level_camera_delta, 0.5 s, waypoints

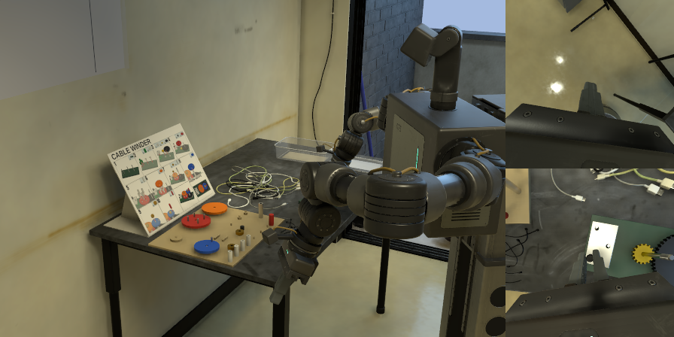R 257 856 2114, -40 91 10, 24 0 97, 13. L 52 722 1178, -42 91 -5, -12 0 99, 0. Base. Camera 925, 0 34 94, 100 0 0

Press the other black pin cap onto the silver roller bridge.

R500491499500500501515 L500501499500500500500 B500500500
